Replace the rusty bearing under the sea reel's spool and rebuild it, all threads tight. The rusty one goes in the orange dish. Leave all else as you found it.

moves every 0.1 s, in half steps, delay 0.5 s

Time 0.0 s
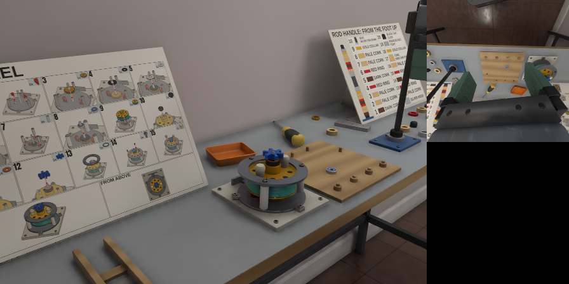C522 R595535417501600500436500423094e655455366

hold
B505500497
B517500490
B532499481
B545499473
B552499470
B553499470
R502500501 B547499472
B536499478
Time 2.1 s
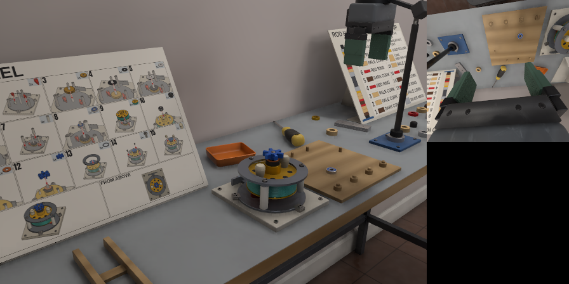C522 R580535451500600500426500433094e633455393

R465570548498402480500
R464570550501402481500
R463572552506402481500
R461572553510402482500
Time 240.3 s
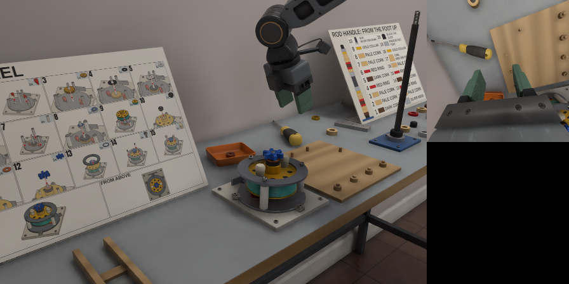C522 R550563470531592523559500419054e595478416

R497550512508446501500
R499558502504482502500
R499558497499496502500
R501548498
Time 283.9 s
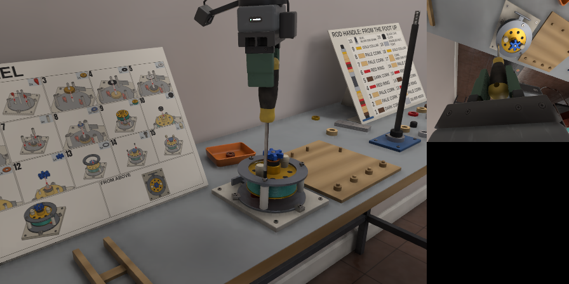C522 R520534399505600497533501594031e599466389

R507502505500614500500
R507502503501618498500
R507502503500620500500
R507502503498620499500
R508502501498618499500
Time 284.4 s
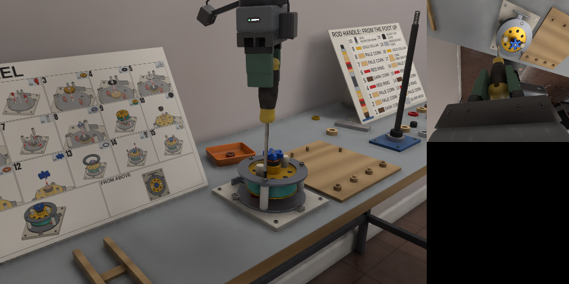C522 R520534399504600496555501583031e600466389

R507502499500618500500
R508502497500618500500
R506502496500618500500
R505502493500618500500
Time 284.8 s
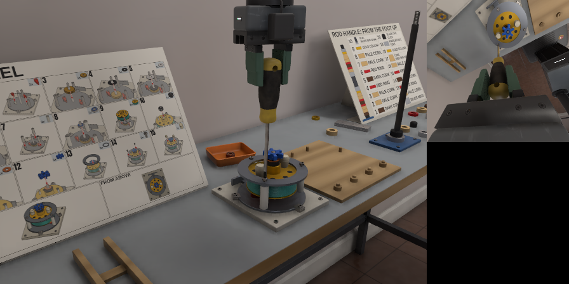C522 R522534400499600494600501509031e604464390

R503502493500618500500
R501502492500618500500
R499502493498618499500
R497502492498620499500
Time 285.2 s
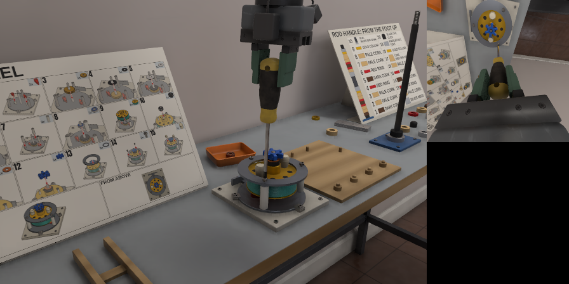C522 R524534400495600497569501428031e607462388

R497502492500618500500
R496502494500618500500
R493502495500618500500
R493504497498618499500
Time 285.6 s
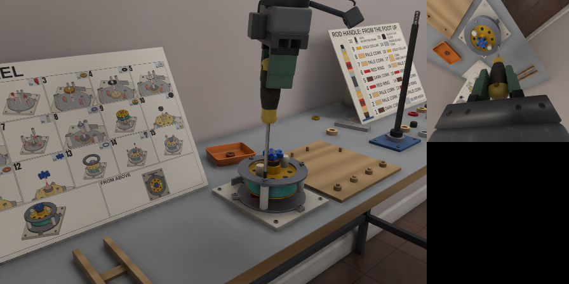C522 R524534398494600502488501401031e608462387

R492504499500618500500
R491504501500618500500
R492504503500610500500
R497504503500570500500
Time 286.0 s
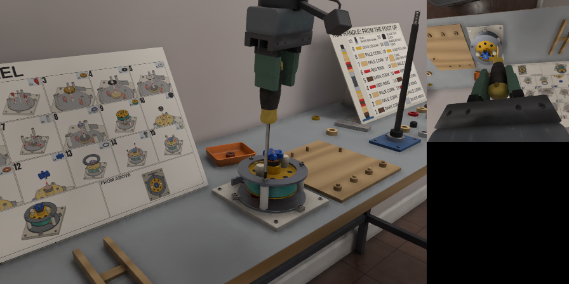C522 R523534396497600505415501448031e606463386

hold
R500504500
hold
R500502500
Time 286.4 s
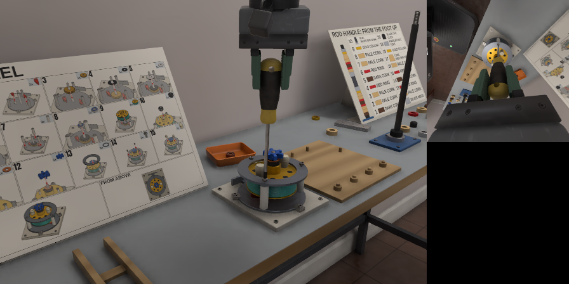C522 R521534396503600505406501533031e602465387

R500496500500494500500
R500490500500482500500
R504488500500442500500
R507492499500402500500
R509496499500386500500
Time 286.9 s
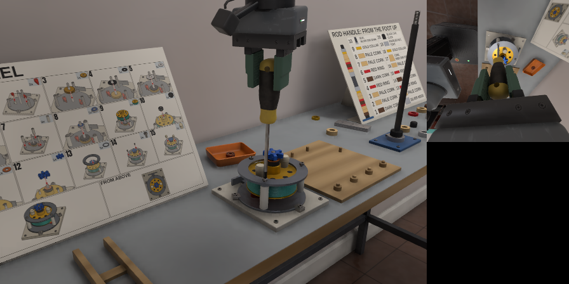C522 R521534396503600504414500552031e602465387

R508498501500384500500
R507500505502384501500
R507500505502384501500
R506500507501384498500
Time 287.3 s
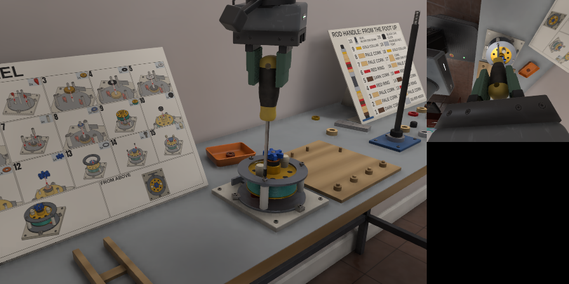C522 R522533396502600505403501523031e604464386

R505498509501384498500
R502500510500384500500
R501500507500382500500
R499500508500382500500
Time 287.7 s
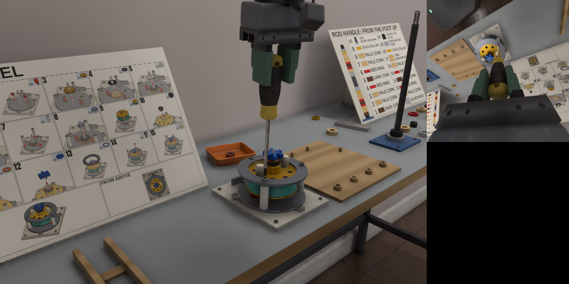C522 R523532397497600505420500440031e607462386

R497500507500382500500
R495500507502384501500
R493500506501384503500
R493500506500382500500
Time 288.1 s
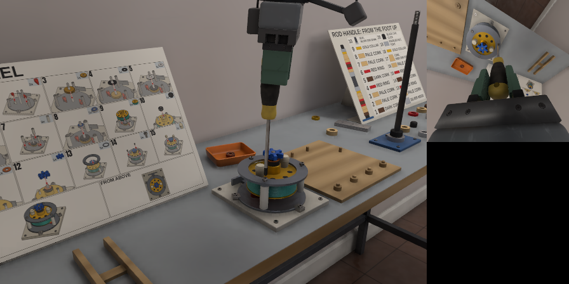C522 R524533398495600501495501400031e608462388

R492500503500382500500
R491500501500384500500
R492500499502384501500
R493500497502382501500
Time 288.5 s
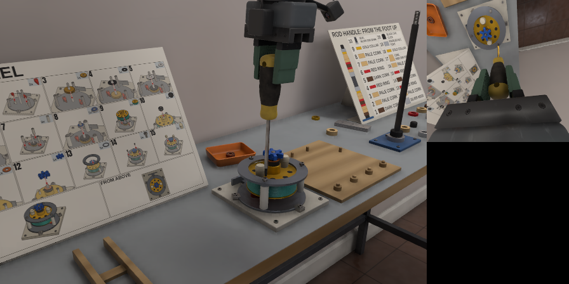C522 R524533400496600497566501425031e607462388

R493500495500382500500
R496500494500384500500
R496500494500392500500
R498504495500432500500
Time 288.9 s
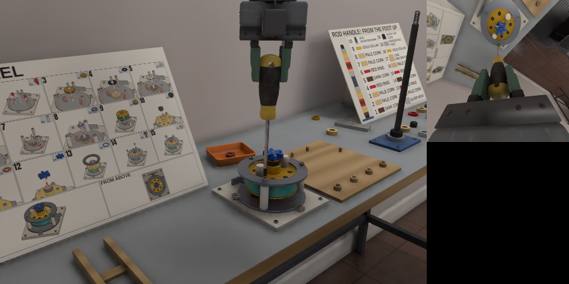C522 R522533400500600494600500504031e603464390

R501510498500484500500
R503510503500546500500
R503504508500594500500
R505504509498614499500
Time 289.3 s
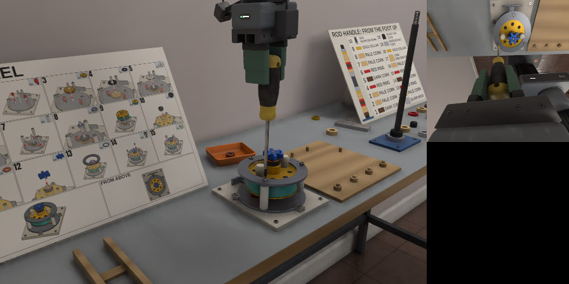C522 R520533399504600497552500586031e600466389

R507504505500618500500
R507502503500620500500
R507502503500620500500
R508502501500618500500
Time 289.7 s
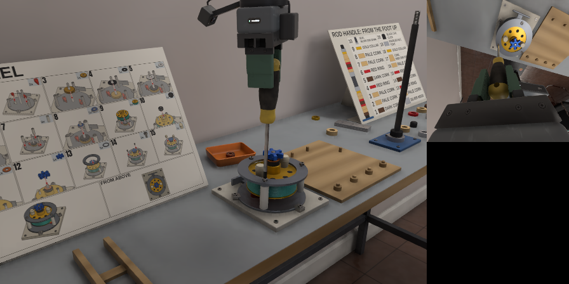C522 R520534399504600497548500588031e600466389

R507502499500618500500
R506502496500618500500
R506502496500618500500
R504502495500620500500
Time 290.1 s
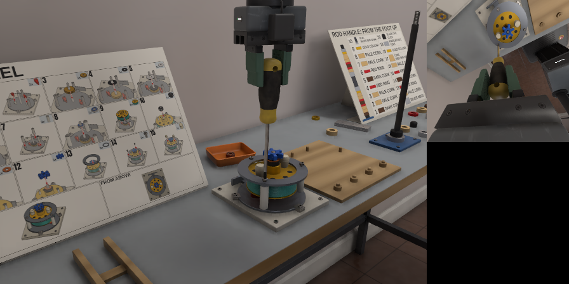C522 R522534400500600495598501520031e603464390

R503502493498618499500
R501502492500618500500
R499502491500618500500
R499502493500618500500
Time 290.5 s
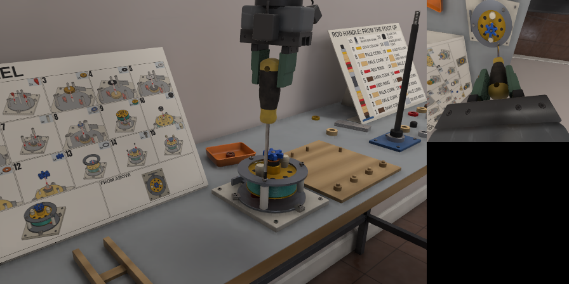C522 R524534400495600497569501428031e607462388

R496502494498618499500
R493504495500618500500
R493504495500620500500
R493504497500620500500
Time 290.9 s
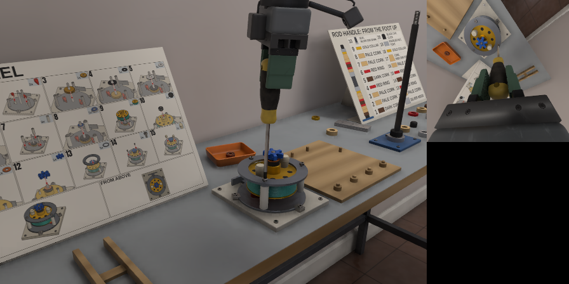C522 R524534398494600501498501400031e608462387

R492504499500618500500
R491504501500618500500
R493504501500610500500
R497504503500568500500
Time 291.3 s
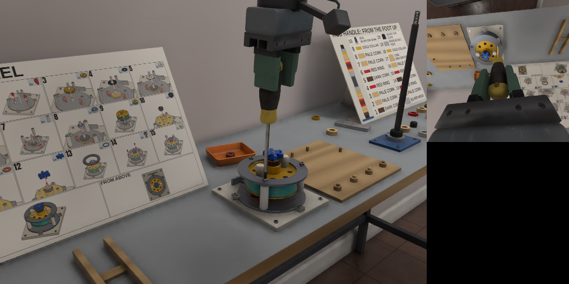C522 R523534396498600505415501448031e605463386

R499504502500524500500
hold
hold
R500496500500494500500
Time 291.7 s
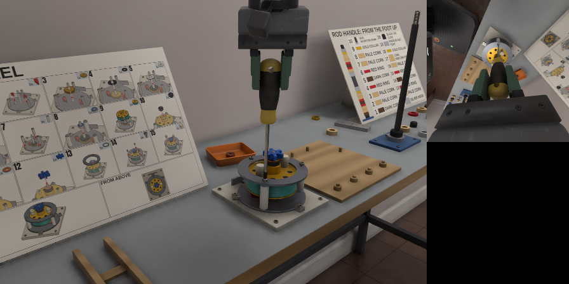C522 R522534396502600505403501524031e602464386

R500490500500480500500
R504488500500442500500
R507492499500404500500
R509496499502386501500
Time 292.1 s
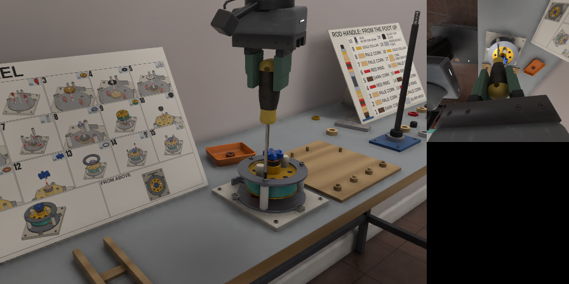C522 R521534396503600504415501552031e601465387

R508498501502384501500
R507500503500384500500
R507500505500384500500
R506500507501382498500
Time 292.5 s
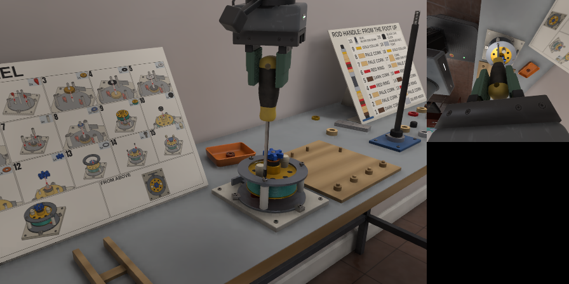C522 R522533396502600505403501524031e603464386

R505498509503382499500
R502500510500384500500
R501500507500384500500
R499500508500382500500
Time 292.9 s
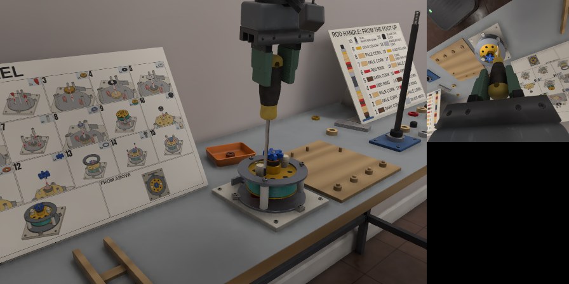C522 R523533396498600505414500450031e606462386

R497500507500382500500
R495500507502384501500
R493500506502384501500
R494500504500382500500
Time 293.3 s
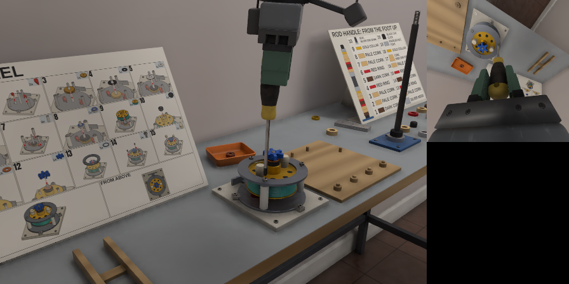C522 R524533398495600502484501401031e608461387

R492500503500382500500
R491500501499384502500
R492500499500384500500
R493500497502382501500
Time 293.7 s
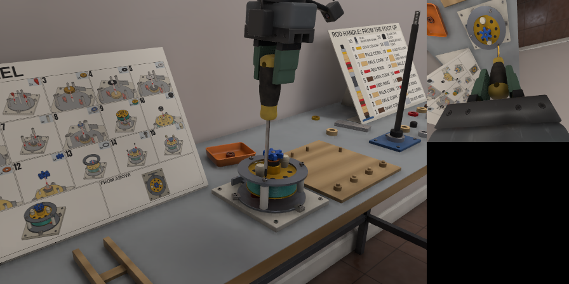C522 R524533400496600497567501425031e607462388

R493500495502382501500
R495498496500384500500
R496500494500392500500
R498506495500432500500
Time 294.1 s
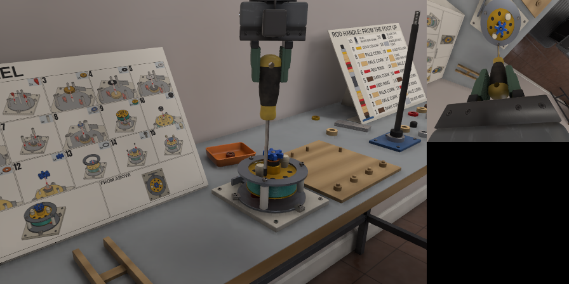C522 R522533400500600494599501515031e602465390

R501512498500484500500
R502510505500546500500
R503504508500594500500
R506502507500614500500
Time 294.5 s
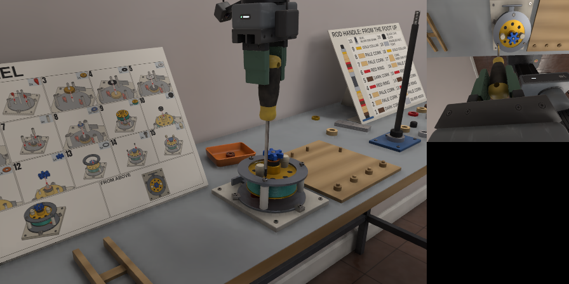C522 R520533399504600497552500586031e600466389

R507502505500618500500
R507502503500618500500
R507502503498618499500
R508502501498618499500
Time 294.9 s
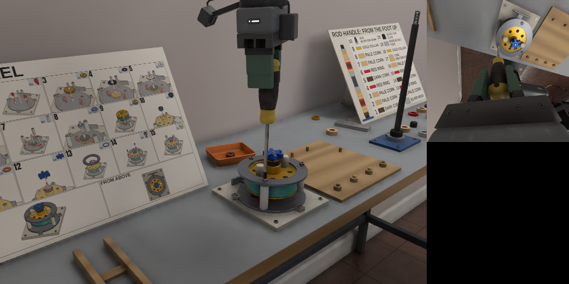C522 R520534399504600497548501588031e600466389

R507502499500618500500
R506502496500618500500
R507502494500620500500
R505502493498620499500
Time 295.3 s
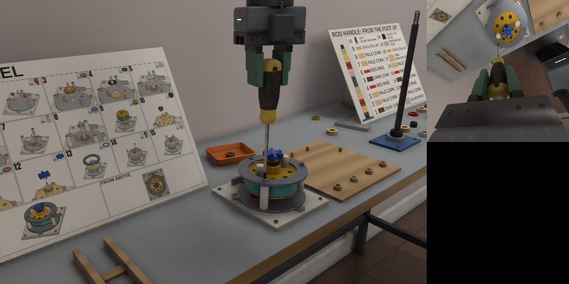C522 R522534400499600495600501509031e604464389

R503502493498618499500
R501502492498618499500
R499502491500618500500
R497502492500618500500
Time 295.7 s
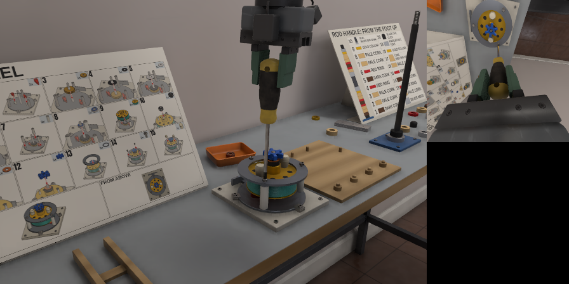C522 R523534400496600496577501436031e606462389

R496502494498618499500
R493502495498618499500
R493502495500618500500
R493502497500618500500
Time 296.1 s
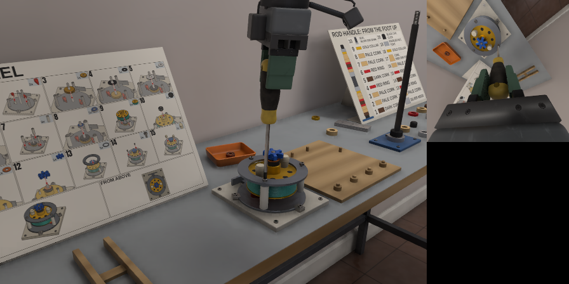C522 R524534398494600502486501401031e608462387

R492502499500618500500
R493502501500618500500
R493504501500610500500
R497504503500568500500
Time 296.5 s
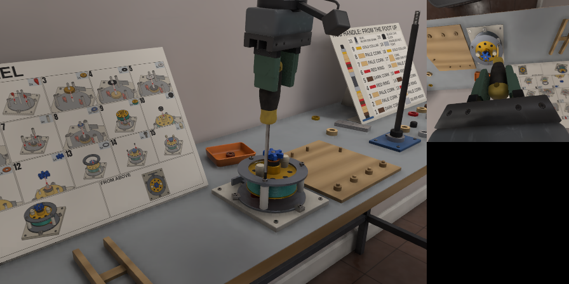C522 R523534396498600505414501448031e605463386

R497502501500524500500
hold
R500502500500500500500
hold
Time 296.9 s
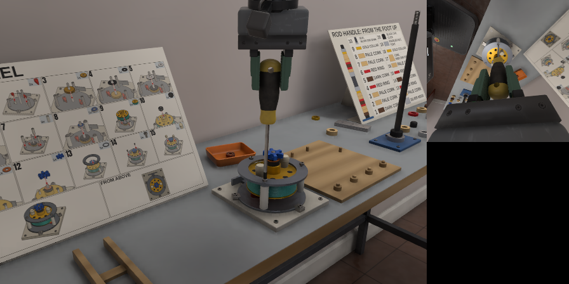C522 R522534396502600505403501524031e603464386

R500496500500494500500
R500490500500480500500
R504488500500442500500
R507492499500404500500
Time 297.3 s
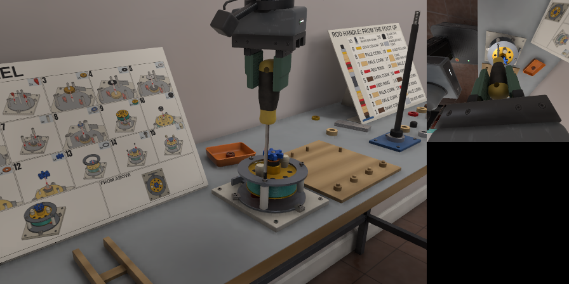C522 R521534396504600504415501552031e601465387

R509496499500386500500
R508498501502384501500
R507500503502384501500
R507500505500382500500
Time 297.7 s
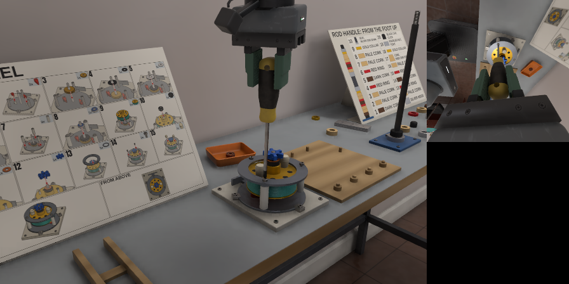C522 R521533396503600505406501533031e602464387

R506500507500382500500
R505498509500384500500
R503498508500384500500
R501500509502382501500
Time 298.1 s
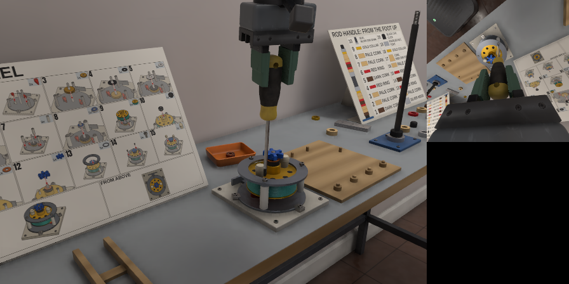C522 R523533396498600506409501459031e605463386

R499500508502382501500
R497500507502384501500
R495500507502384501500
R495500507500382500500
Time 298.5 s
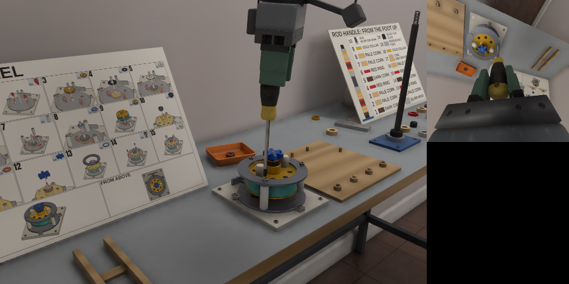C522 R524533398495600501484500401031e608461387

R493500506500382500500
R492500503502384501500
R491500501502384501500
R492500499502382501500
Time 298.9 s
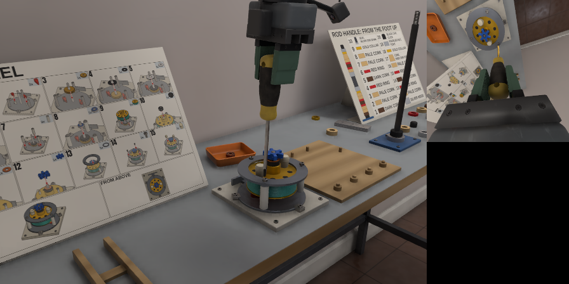C522 R524533399495600498558501418031e608462388

R493500497500382500500
R493500495500384500500
R494500493500384500500
R496500494500390500500
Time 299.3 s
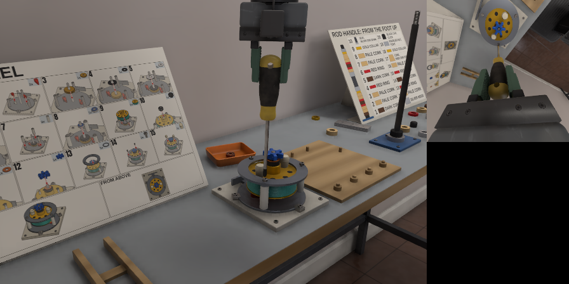C522 R522533400499600495600501493031e605463389

R500506496500432500500
R501512498500484500500
R503508503500546500500
R503504508500594500500
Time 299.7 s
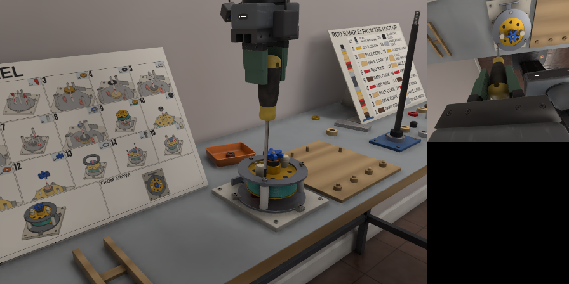C522 R520533399504600496560501580031e600466389

R505502509500614500500
R507502505500618500500
R507502503500620500500
R507502503500620500500
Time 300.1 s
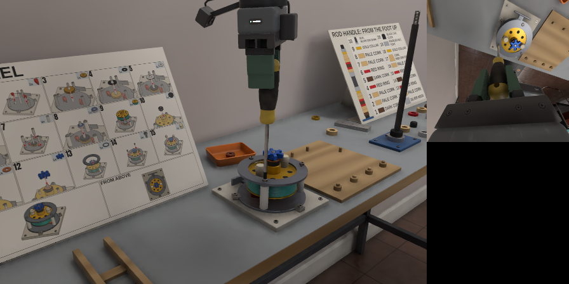C522 R520534399505600497547501588031e600466389

R506502500500618500500
R507502499500618500500
R506502496500618500500
R506502496500618500500
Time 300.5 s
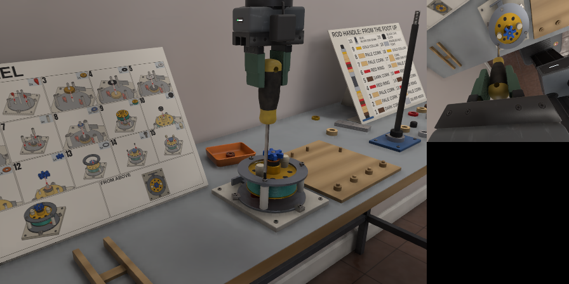C522 R522534400500600494598501520031e603464390

R504502495498618499500
R502502494498618499500
R501502492500618500500
R499502491500618500500
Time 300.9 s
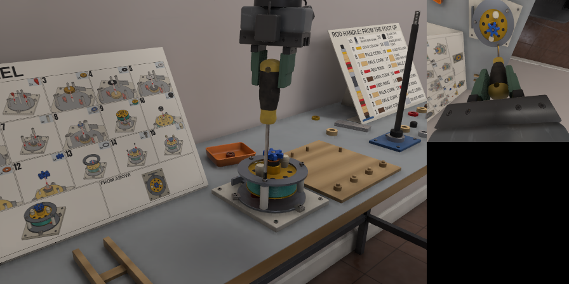C522 R523534400496600496577501436031e606462389

R499502493500618500500
R496502494498618499500
R494502493500620500500
R493502495500620500500
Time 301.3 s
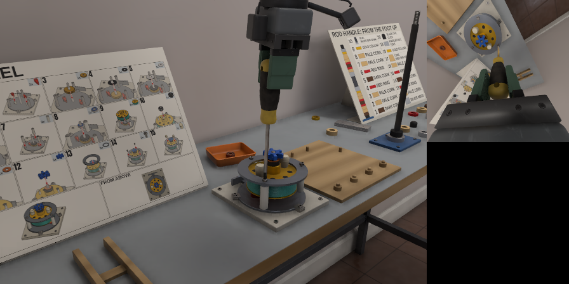C522 R524534398494600501498501400031e608462387

R493502497500618500500
R492502499498618499500
R491502501500618500500
R493502501500610500500
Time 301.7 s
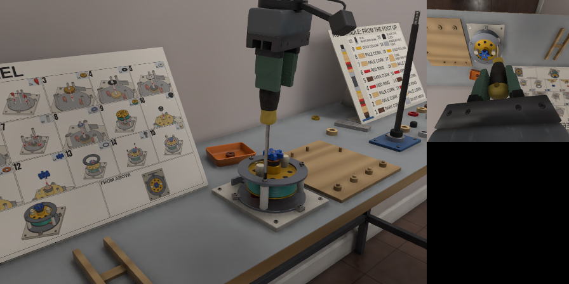C522 R524534397497600505428501430031e607462387

R497502503500568500500
R499502502500524500500
hold
R500502500500500500500
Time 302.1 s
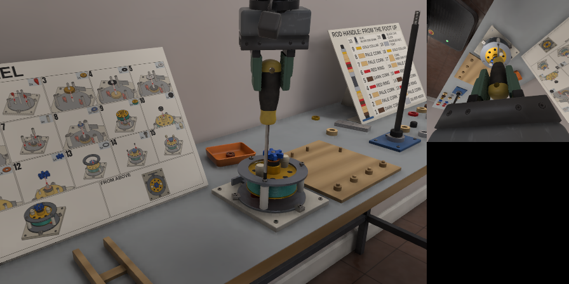C522 R522534396502600505403501524031e602465386

hold
R500496500500494500500
R500490500500480500500
R504488500500442500500
